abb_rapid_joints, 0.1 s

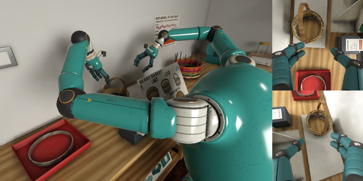R joints 120 77 -90 100 126 -48 43, 563 -116 266, 24 61 -75, 97 -14 20, 65, tips 0 -42 146, 12 41 147, -12 41 146. L joints 94 57 -38 82 -83 100 -131, 569 162 267, 4 -38 -92, -100 -3 -3, 65, tips 0 42 146, 12 -40 147, -12 -41 147. Torso joints 425. Base. Camera -58 541 609, 62 -61 -50, -71 -71 0
T_ROB_R: MoveAbsJ [120.3,76.8,-90.3,99.9,126.0,-48.2,43.5], vmax, fine, tool0;
T_ROB_R: g_MoveTo 65.2;
T_ROB_R: Set_thumb [0.0,-41.7,145.7];
T_ROB_R: Set_index [11.5,40.7,146.7];
T_ROB_R: Set_middle [-11.5,40.6,146.4];
T_ROB_L: MoveAbsJ [94.3,57.3,-37.9,81.9,-82.5,100.2,-130.8], vmax, fine, tool0;
T_ROB_L: g_MoveTo 65.4;
T_ROB_L: Set_thumb [0.0,42.0,145.5];
T_ROB_L: Set_index [11.5,-40.5,146.8];
T_ROB_L: Set_middle [-11.5,-40.5,146.8];
Set_torso [424.7];
Set_base [0.0,0.0,0.0];

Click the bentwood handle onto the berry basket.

T_ROB_R: MoveAbsJ [120.3,77.1,-90.1,100.0,126.3,-48.6,43.3], vmax, fine, tool0;
T_ROB_R: g_MoveTo 65.9;
T_ROB_R: Set_thumb [0.0,-41.6,145.7];
T_ROB_R: Set_index [11.5,40.4,146.5];
T_ROB_R: Set_middle [-11.5,40.7,147.1];
T_ROB_L: MoveAbsJ [93.1,59.3,-36.9,84.2,-81.0,100.8,-130.4], vmax, fine, tool0;
T_ROB_L: g_MoveTo 66.0;
T_ROB_L: Set_thumb [0.0,42.3,145.5];
T_ROB_L: Set_index [11.5,-40.2,146.7];
T_ROB_L: Set_middle [-11.5,-40.2,146.8];
Set_base [0.1,0.0,0.0];
